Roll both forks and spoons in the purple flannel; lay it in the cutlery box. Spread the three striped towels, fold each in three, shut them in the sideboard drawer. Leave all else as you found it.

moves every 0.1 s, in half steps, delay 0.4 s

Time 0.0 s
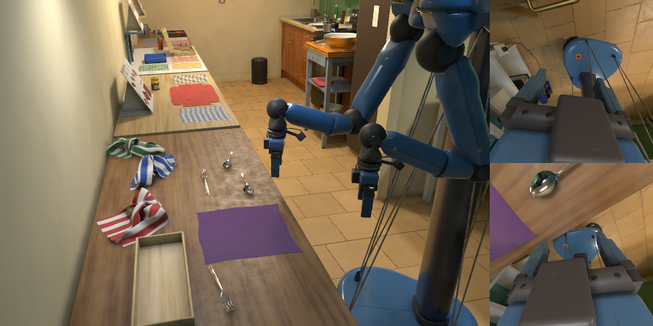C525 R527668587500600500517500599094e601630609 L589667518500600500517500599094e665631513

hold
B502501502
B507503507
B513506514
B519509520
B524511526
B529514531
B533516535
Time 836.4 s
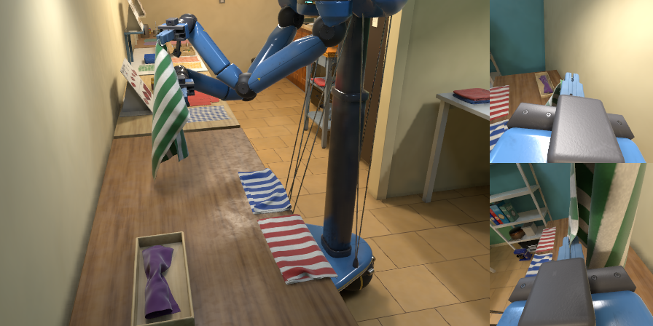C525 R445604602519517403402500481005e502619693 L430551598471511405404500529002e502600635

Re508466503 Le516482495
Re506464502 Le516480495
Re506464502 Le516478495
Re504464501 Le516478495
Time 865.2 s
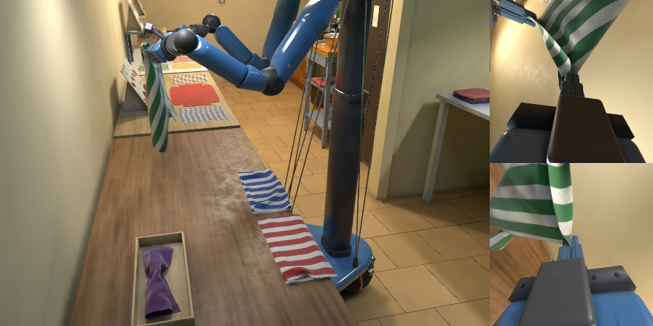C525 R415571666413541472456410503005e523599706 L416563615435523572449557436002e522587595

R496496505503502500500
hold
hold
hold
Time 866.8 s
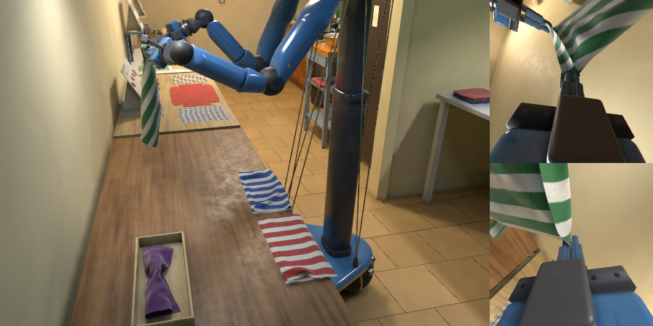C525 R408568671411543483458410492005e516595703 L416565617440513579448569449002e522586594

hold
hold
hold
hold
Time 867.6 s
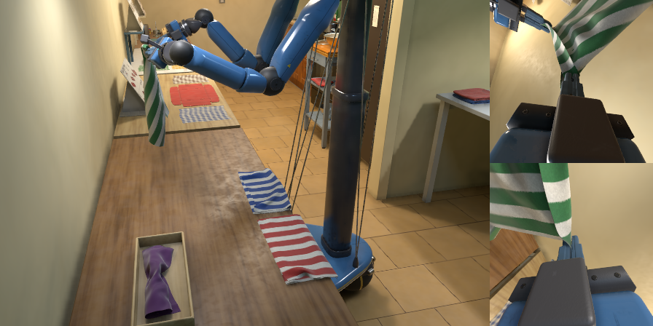C525 R408568671411543483458410492005e516595703 L416565617440513579448569449002e522586594

hold
hold
hold
hold
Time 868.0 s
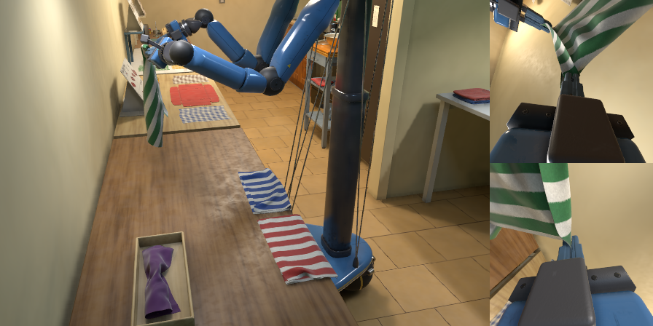C525 R408568671411543483458410492005e516595703 L416565617440513579448569449002e522586594

hold
hold
hold
hold
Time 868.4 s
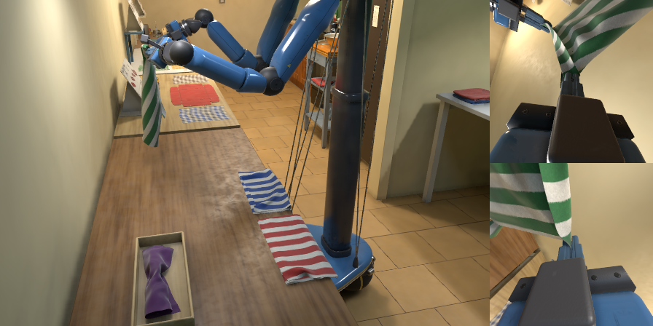C525 R408568671411543483458410492005e516595703 L416565617440513579448569449002e522586594

hold
hold
hold
hold
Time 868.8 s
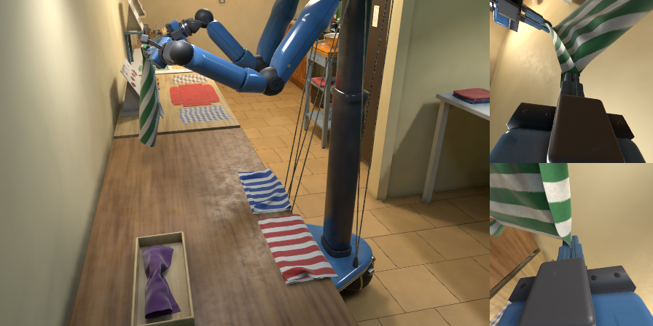C525 R408568671411543483458410492005e516595703 L416565617440513579448569449002e522586594

hold
hold
hold
hold
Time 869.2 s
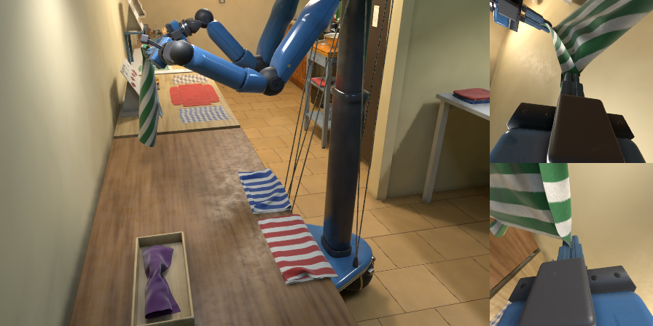C525 R408568671411543483458410492005e516595703 L416565617440513579448569449002e522586594

hold
hold
hold
hold
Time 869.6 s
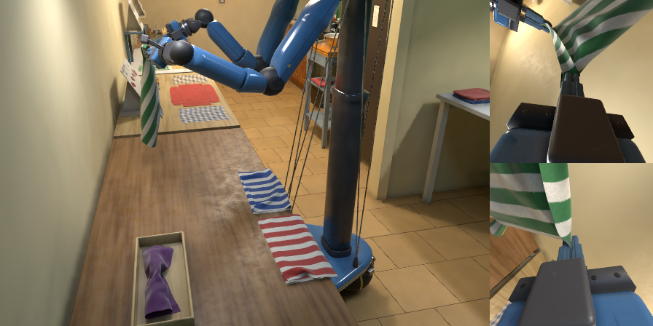C525 R408568671411543483458410492005e516595703 L416565617440513579448569449002e522586594

hold
hold
hold
hold
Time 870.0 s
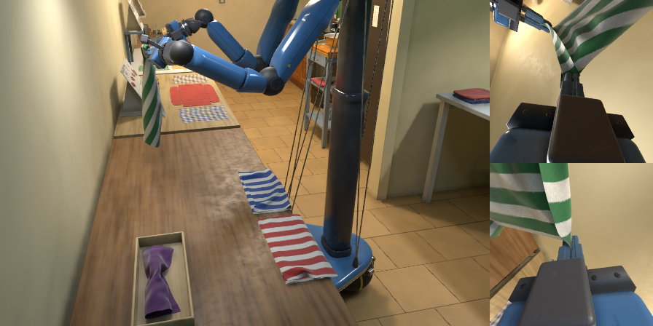C525 R408568671411543483458410492005e516595703 L416565617440513579448569449002e522586594

hold
hold
hold
hold
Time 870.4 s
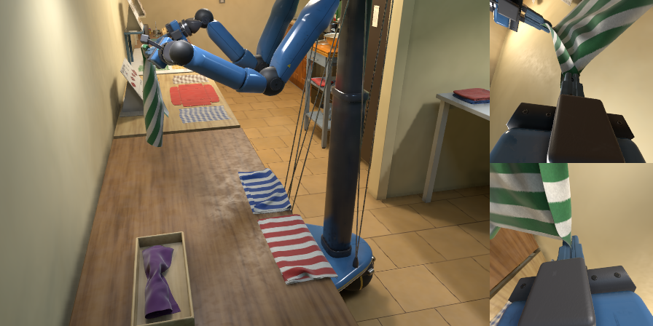C525 R408568671411543483458410492005e516595703 L416565617440513579448569449002e522586594

hold
hold
hold
hold
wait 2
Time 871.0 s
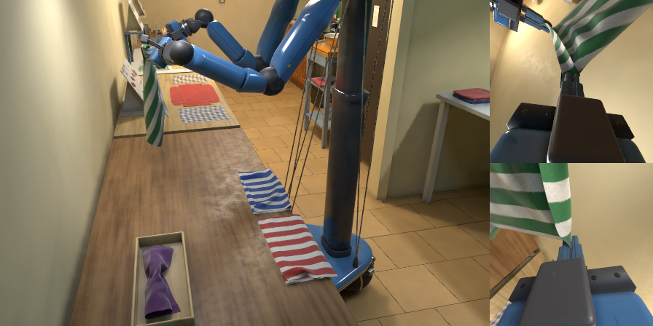C525 R408568671411543483458410492005e516595703 L416565617440513579448569449002e522586594

hold
hold
hold
hold
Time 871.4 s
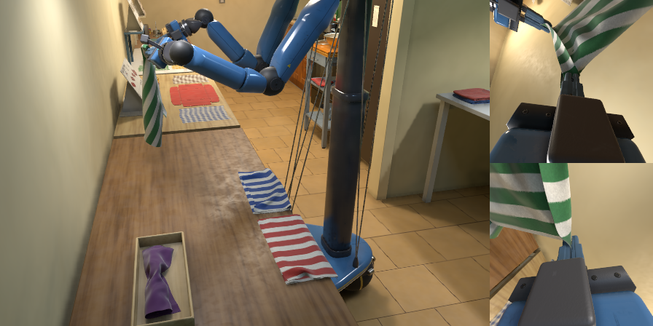C525 R408568671411543483458410492005e516595703 L416565617440513579448569449002e522586594

hold
hold
hold
hold
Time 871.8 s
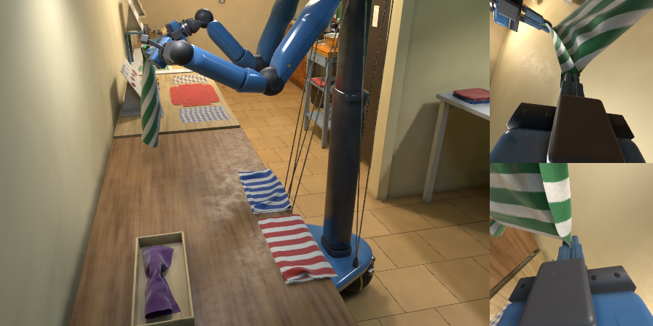C525 R408568671411543483458410492005e516595703 L416565617440513579448569449002e522586594

hold
hold
hold
hold
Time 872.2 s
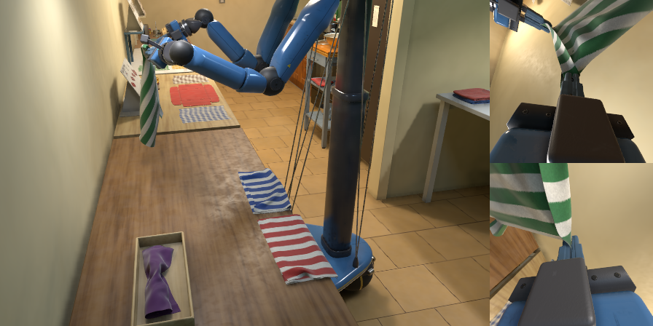C525 R408568671411543483458410492005e516595703 L416565617440513579448569449002e522586594

hold
hold
hold
hold
hold
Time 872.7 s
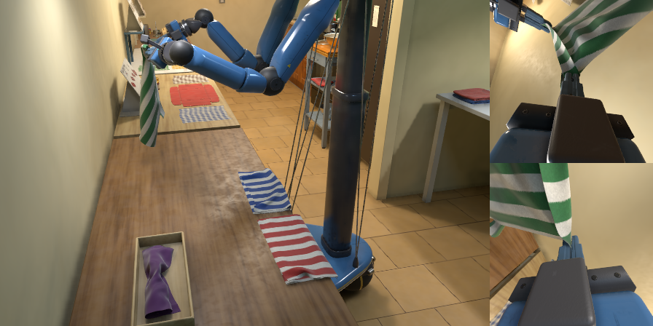C525 R408568671411543483458410492005e516595703 L416565617440513579448569449002e522586594

hold
hold
hold
hold
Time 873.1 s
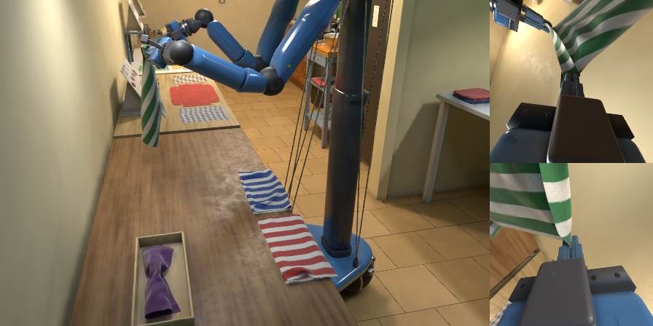C525 R408568671411543483458410492005e516595703 L416565617440513579448569449002e522586594

hold
hold
hold
hold
